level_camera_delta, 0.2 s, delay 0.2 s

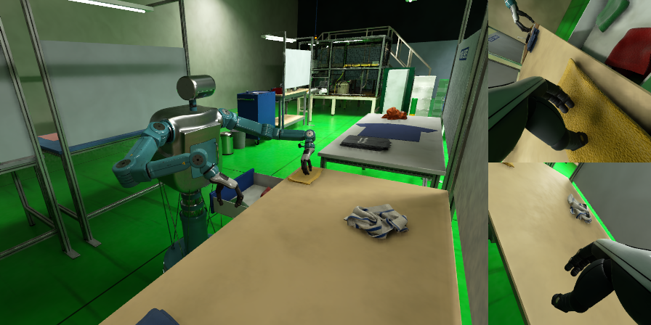R -77 512 942, 0 100 0, 99 0 -11, 47, tips 15 16 124, 21 78 125, 4 78 125. L 374 607 1492, 23 96 -16, 56 0 83, 49, tips 15 -14 124, 21 -79 125, 4 -79 125. Base. Camera 1435, -1 34 94, 100 3 0

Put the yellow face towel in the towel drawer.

R500500500500500500499t500500500i500500500m500500500 L500507500t500500500i500500500m500500500 B500500500
